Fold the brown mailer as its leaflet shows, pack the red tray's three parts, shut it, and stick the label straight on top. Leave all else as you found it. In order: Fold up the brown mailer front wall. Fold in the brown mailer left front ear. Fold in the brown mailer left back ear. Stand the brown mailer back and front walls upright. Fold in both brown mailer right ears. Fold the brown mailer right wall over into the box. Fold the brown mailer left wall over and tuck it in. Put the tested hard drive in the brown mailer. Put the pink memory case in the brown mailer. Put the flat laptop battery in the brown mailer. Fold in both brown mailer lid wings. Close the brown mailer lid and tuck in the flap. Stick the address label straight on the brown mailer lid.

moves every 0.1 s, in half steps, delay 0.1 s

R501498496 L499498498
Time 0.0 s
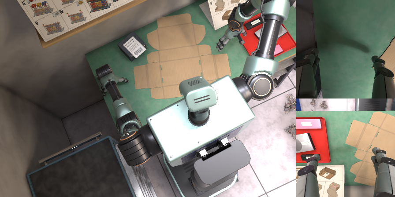C573 R556891431500600500411500454126t500425646i512574647m488574647e580760410 L398930388500600500589500545126t500575645i512426647m488426647e434855318

hold
R501496498
R504496499
R506494500502502501500
R509494501503504503500
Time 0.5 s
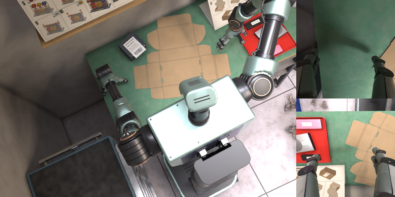C573 R556891432500600500411500454126t500425646i512574647m488574647e580760410 L398930388500600500589500545126t500575645i512426647m488426647e434855318

R511494503503504503500
R514492504502504501500
R514492506503506503500
R517492507503508503500
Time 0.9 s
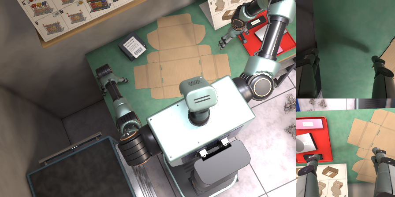C573 R559890433498600502410499457126t500425646i512574647m488574647e586760408 L398930388500600500589500545126t500575645i512426647m488426647e434855318

R521492506504508505500
R521492506506508505500
R523492506506508505500
R523494506506510505500
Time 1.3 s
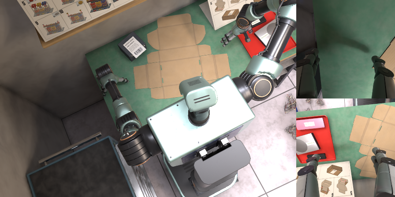C573 R563889435494600505407497462126t500425646i512574647m488574647e595762404 L398930388500600500589500545126t500575645i512426647m488426647e434855319

R523494508506510506500
R523496508506512506500
R523498506506512506500
R520500504506512506500
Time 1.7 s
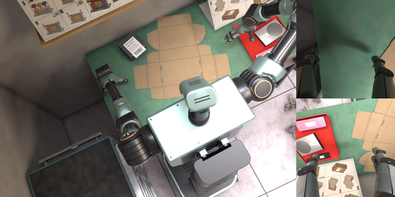C573 R568889438490599510405494470126t500425646i512574647m488574647e607767398 L398930388500600500589500545126t500575645i512426647m488426647e434855319

R520502502507512508500
R519504500507514508500
R515508500507514510500
R512510498507514510500
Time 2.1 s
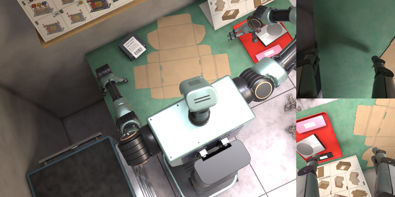C573 R572890439485598515403489479126t500425646i512574647m488574647e618776389 L398930388500600500589500545126t500575645i512426647m488426647e434855319

R508512498507514508500
R503516497507516510500e528562456
R499516496507516510500e527574452
R493518496506516513500e522584447
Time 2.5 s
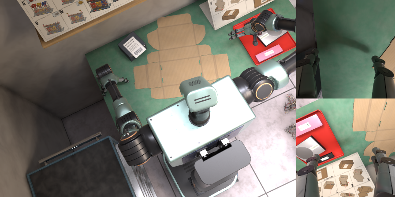C573 R573894440480595522402482488126t500425646i512574647m488574647e626788380 L398930388500600500589500545126t500575645i512426647m488426647e434855319

R486520496505516511500e511586448
R480522496505516511500e503590449
R474522496506516513500
R468522497506516513500
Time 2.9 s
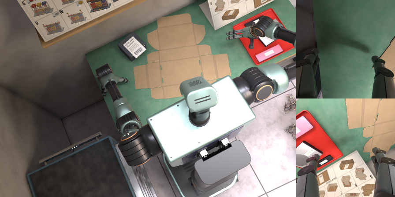C573 R569898440474593528404474499126t500425646i512574647m488574647e629806369 L398929388500600500589500545126t500575645i512426647m488426647e434855319

R461524497505516511500
R453522498503516511500
R449520497504516513500
R445516498504516513500
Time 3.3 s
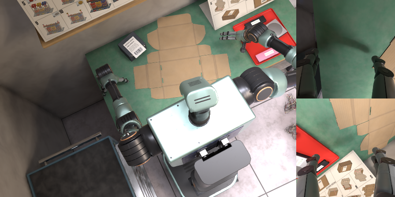C573 R561904440470589534407465509126t500425646i512574647m488574647e624825360 L398930388500600500589500545126t500575645i512426647m488426647e434855319

R439514498502516512500
R435512499502514512500
R431508500502514512500
R429504499500514513500
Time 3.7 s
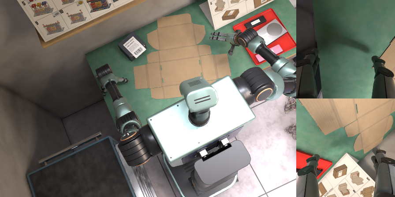C573 R548907440466586539412456519126t500425646i512574647m488574647e613842353 L398930388500600500589500545126t500575645i512426647m488426647e434855319

R426502497500512513500
R426498497500512513500
R427494499500512513500
R429490499499510511500
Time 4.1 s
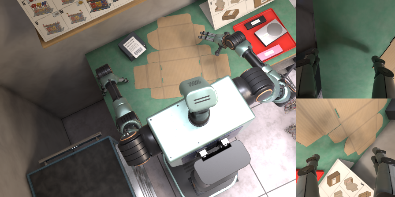C573 R532907441462582542419449527126t500425646i512574647m488574647e598854349 L398930388500600500589500545126t500575645i512426647m488426647e434855319

R429490499497510511500
R432486498497508511500
R434484497499508509500
R438482496499506509500
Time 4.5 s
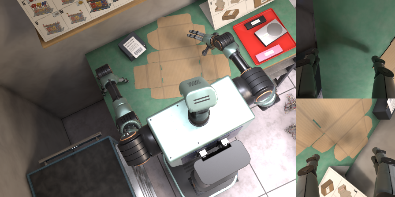C573 R517905441458580543425443533126t500425646i512574647m488574647e583861347 L398930388500600500589500545126t500575645i512426647m488426647e434855319

R440482495497506509500
R446482495496506507500
R451482496498504507500 L501498498
R457482496498504507500
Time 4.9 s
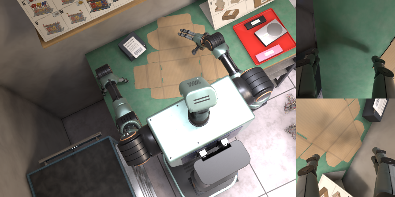C573 R504902440456578543430439538126t500425646i512574647m488574647e570864346 L398930388500600500589500545126t500575645i512426647m488426647e434855319

R461482497498504507500
R468484497
R474488496499502502500
R480488496499502504500
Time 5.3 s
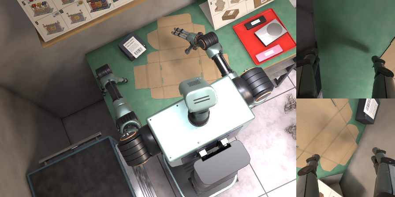C573 R496899440454577543433437540126t500425646i512574647m488574647e561865345 L398930388500600500589500545126t500575645i512426647m488426647e434855319

R487490498
R493494498
R498496499
hold
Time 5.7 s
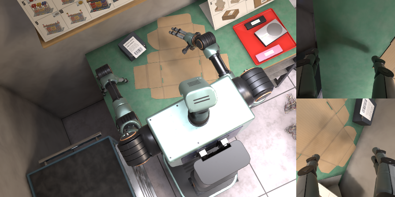C573 R494898440453577544435436541126t500425646i512574647m488574647e558865345 L398930388500600500589500545126t500575645i512426647m488426647e434855318

hold
hold
hold
R501498498
R501496496
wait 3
L508468527516512497500
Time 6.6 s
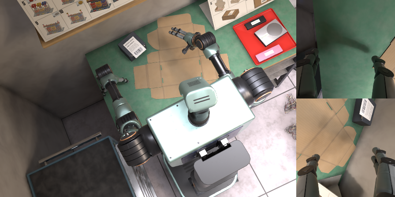C573 R494897440453577544435436541126t500425646i512574647m488574647e558865344 L398930388500600500589500545126t500575645i512426647m488426647e434855319

L516440554532522495500
L520426567541528496500
L522428566541528496500
L520428565539526499500
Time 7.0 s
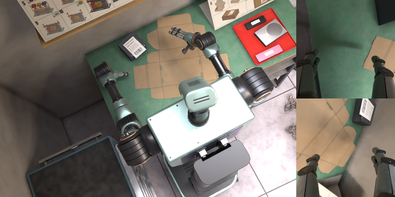C573 R493897440453577544435436541126t500425646i512574647m488574647e558865344 L401920398503598518594491532126t500575645i512426647m488426647e435856316

L518430566540526500500
L518430568540526502500
L518430568541524504500
L520428567542524506500
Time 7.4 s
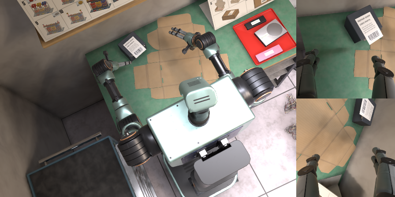C573 R493897440453577544435436541126t500425646i512574647m488574647e558865344 L405905413509589544598485510126t500575645i512426647m488426647e436856316

L519432563540522507500
L512456538525514505500
hold
R501498498 L501498498502500499500
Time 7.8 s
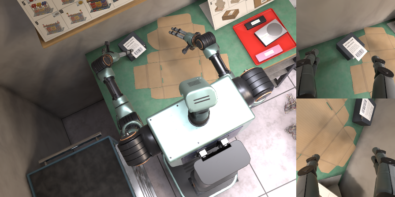C573 R494897440453577544435436541126t500425646i512574647m488574647e558865344 L409892426514576563599489491126t500575645i512426647m488426647e436856318

hold
B499499500
L499498498 B493493498
B482483494
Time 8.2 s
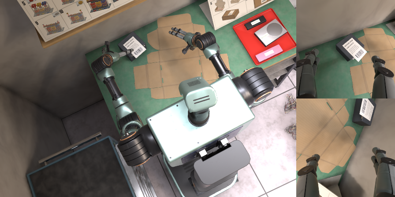C573 R494897440453577544435436541126t500425646i512574647m488574647e558865344 L409892426514576564599489491126t500575645i512426647m488426647e437856318

B471474490
B466469488
B466469488
B474476491
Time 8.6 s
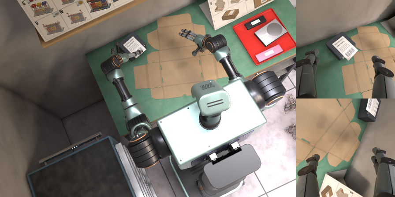C573 R510897435454577545436437543126t500425646i512574647m488574647e573865338 L425892424516576564599488489126t500575645i512426647m488426647e451856314

B485487495
B492493499
B488487500
B477476500
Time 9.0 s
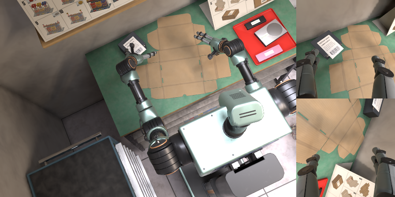C573 R524897431454576546437436544126t500425646i512574647m488574647e583865334 L439891421516575563599489487126t500575645i512426647m488426647e460855312

B468469500
B466467500
L520486492 B471472500
B483483500
